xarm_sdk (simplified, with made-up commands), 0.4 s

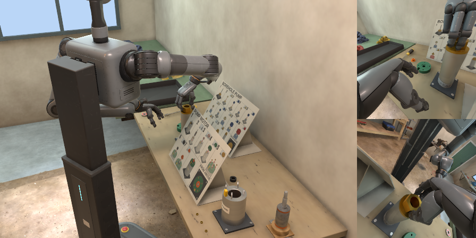R 497 -86 1005, -1 0 -100, -90 44 1, 34, tips 15 21 123, 26 75 125, 6 67 123, -14 43 56. L 397 36 923, 19 -49 -85, -93 -36 0, 79, tips 17 1 123, 28 -94 125, 6 -94 125, -13 -40 67. Base. Camera -846 -1141 1857, 68 56 -48, 63 -78 -2
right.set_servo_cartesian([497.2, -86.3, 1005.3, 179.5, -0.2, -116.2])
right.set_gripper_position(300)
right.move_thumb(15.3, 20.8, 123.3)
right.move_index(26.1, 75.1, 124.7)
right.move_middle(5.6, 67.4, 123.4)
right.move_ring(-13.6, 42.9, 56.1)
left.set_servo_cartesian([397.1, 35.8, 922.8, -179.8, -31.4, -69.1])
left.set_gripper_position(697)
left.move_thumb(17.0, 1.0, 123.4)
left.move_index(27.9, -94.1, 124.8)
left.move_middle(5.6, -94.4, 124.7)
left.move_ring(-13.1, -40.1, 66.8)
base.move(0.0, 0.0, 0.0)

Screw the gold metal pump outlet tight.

right.set_servo_cartesian([494.2, -90.6, 1005.3, 179.7, -0.6, -118.3])
right.set_gripper_position(325)
right.move_thumb(15.1, 18.9, 123.5)
right.move_index(26.1, 76.7, 124.9)
right.move_middle(5.6, 68.5, 123.4)
right.move_ring(-13.5, 42.9, 56.0)
left.set_servo_cartesian([396.4, 35.8, 923.2, -179.8, -31.4, -69.1])
left.set_gripper_position(695)
left.move_thumb(17.5, 1.7, 122.9)
left.move_index(28.0, -94.5, 124.7)
left.move_middle(5.6, -94.7, 124.9)
left.move_ring(-13.2, -40.1, 67.0)
